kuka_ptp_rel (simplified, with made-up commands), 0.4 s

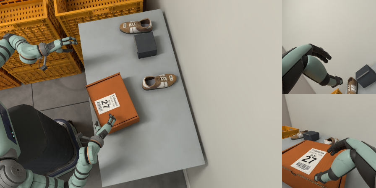R joints 33 30 6 125 81 -91 73, 522 -156 146, 12 73 -67, 99 0 17, 62, tips 13 2 104, 17 76 105, 4 77 105. L joints 40 57 -11 142 32 -84 79, 535 213 254, 79 -8 -61, -61 6 -79, 52, tips 13 -7 105, 17 -72 105, 3 -72 105. Torso joints 164. Base. Camera 586 -448 1266, 13 28 -95, 90 -44 0

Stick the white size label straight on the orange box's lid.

R: PTP_REL {A1 0.38, A2 1.38, A3 1.07, A4 -0.56, A5 1.86, A6 -0.17, A7 -0.07}
R: GRIP(62.1)
L: PTP_REL {A1 0.09, A2 -0.01, A3 0.03, A4 0.12, A5 0.18, A6 -0.25, A7 0.06}
L: GRIP(52.0)
